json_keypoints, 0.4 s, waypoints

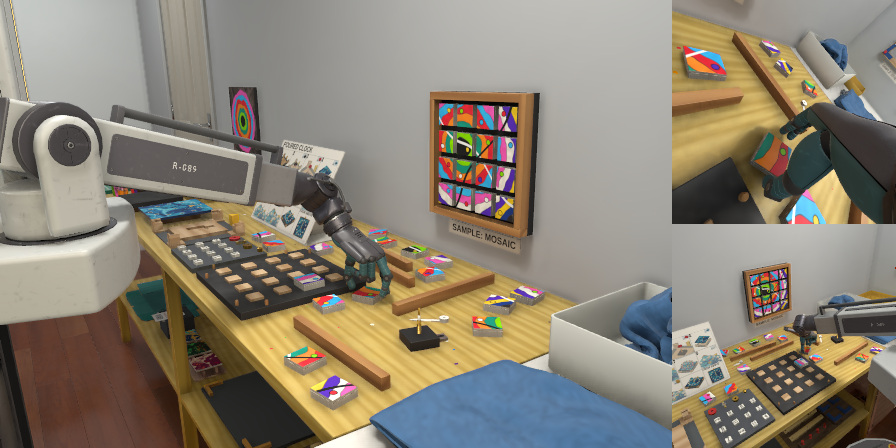R 584 220 830, 0 0 -100, 68 -73 0, 65, tips 15 7 122, 23 87 123, 7 87 123, -9 32 78, -18 32 70. Base. Camera 268 -893 1289, 21 94 -26, 97 -23 -4
{"arm": {"points": [584.1, 219.6, 950.2, 555.2, 251.2, 830.3, 613.5, 188.8, 830.1], "thumb": [14.9, 6.9, 122.0], "index": [23.4, 87.3, 123.1], "middle": [6.6, 87.3, 123.0], "ring": [-8.5, 31.7, 78.0], "little": [-18.3, 32.3, 70.3]}, "base": [0.0, 0.0, 0.000]}

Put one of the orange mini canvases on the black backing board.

{"arm": {"points": [584.0, 219.7, 938.8, 558.5, 247.7, 818.8, 609.8, 192.7, 818.7], "thumb": [15.0, 11.0, 122.0], "index": [23.4, 80.2, 123.1], "middle": [6.6, 79.9, 123.1], "ring": [-8.6, 31.6, 77.6], "little": [-18.0, 32.5, 70.6]}, "base": [0.2, 0.0, 0.000]}
